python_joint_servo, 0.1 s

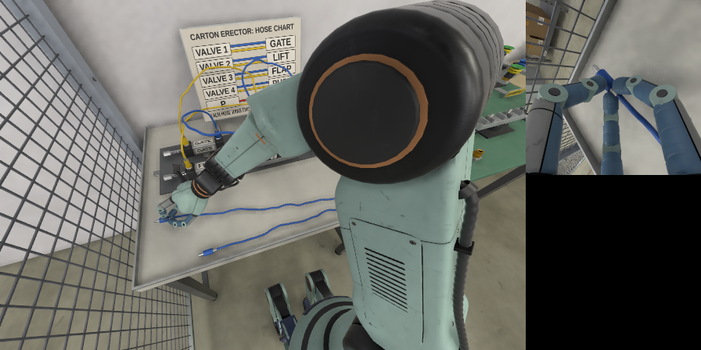R joints -27 16 119 77 36 50, 352 370 45, 3 73 -69, 2 -69 -73, 9, tips 0 -17 147, 10 2 145, -10 2 145. Torso joints 161. Base. Head -17 53. Camera 52 188 553, 58 -18 -80, -29 -96 0
arm.servo_j([-0.475, 0.273, 2.082, 1.339, 0.628, 0.869])
arm.gripper.move(0.009)
arm.move_thumb(0.000, -0.017, 0.147)
arm.move_index(0.010, 0.002, 0.145)
arm.move_middle(-0.010, 0.002, 0.145)
torso.move(0.161)
base.move(0.000, 0.000, 0.000)
head.move(-0.297, 0.923)

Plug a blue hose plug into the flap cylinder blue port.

arm.servo_j([-0.466, 0.211, 2.025, 1.115, 0.657, 0.953])
arm.gripper.move(0.000)
arm.move_index(-0.001, 0.001, 0.140)
arm.move_middle(0.002, 0.000, 0.139)
